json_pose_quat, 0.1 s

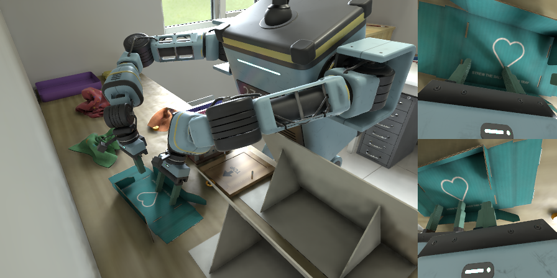R 471 -196 856, -12 11 -99, 12 -98 -13, 0. L 444 -76 816, 41 5 -91, 13 -99 0, 70. Base. Camera 671 549 1434, -46 -71 -54, -83 56 -4
{"right": {"position": [0.471, -0.196, 0.856], "rotation": [0.061, -0.994, -0.064, 0.058], "gripper": 0.000}, "left": {"position": [0.444, -0.076, 0.816], "rotation": [0.014, -0.975, -0.066, -0.210], "gripper": 0.070}, "base": [0.000, 0.000, 0.000]}

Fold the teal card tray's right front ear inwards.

{"right": {"position": [0.435, -0.215, 0.869], "rotation": [0.021, -0.991, -0.063, 0.117]}, "left": {"position": [0.445, -0.075, 0.803], "rotation": [0.013, -0.977, -0.066, -0.205]}}
